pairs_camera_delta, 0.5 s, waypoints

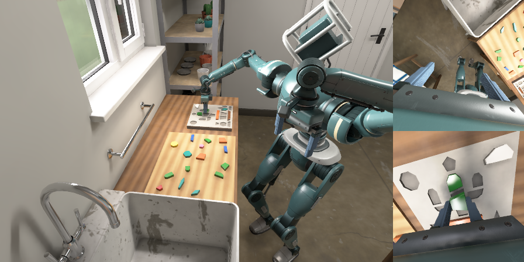R 62 -146 1613, 3 81 59, 16 -58 80, 35. L 283 29 697, 3 81 58, -44 -51 74, 110. Base. Camera 887, -3 -81 -58

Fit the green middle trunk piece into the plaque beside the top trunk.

R: position x=+2 y=+9 z=+6 rotation rx=+0.0 ry=-0.1 rz=+0.0 grip=-35
